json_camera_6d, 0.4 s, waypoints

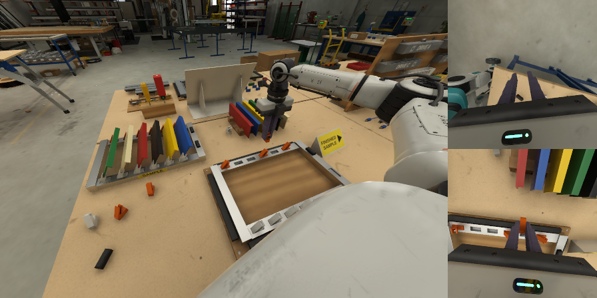R 186 -58 645, 0 73 68, 94 -24 26, 15. L -470 245 206, 0 73 68, -74 -46 50, 29. Base. Head -34 43. Camera 488, 0 -73 -68
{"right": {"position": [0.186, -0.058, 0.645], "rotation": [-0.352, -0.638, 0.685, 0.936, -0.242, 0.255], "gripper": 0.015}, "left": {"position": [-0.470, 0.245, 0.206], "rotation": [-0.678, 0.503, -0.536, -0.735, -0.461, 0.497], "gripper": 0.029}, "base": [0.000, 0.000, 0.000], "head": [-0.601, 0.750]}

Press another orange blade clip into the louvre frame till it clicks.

{"right": {"position": [0.197, -0.048, 0.635], "rotation": [-0.813, -0.392, 0.429, 0.582, -0.553, 0.597], "gripper": 0.000}, "left": {"position": [-0.470, 0.245, 0.206], "rotation": [-0.678, 0.503, -0.536, -0.735, -0.461, 0.497], "gripper": 0.029}, "base": [0.000, 0.000, 0.000], "head": [-0.599, 0.750]}
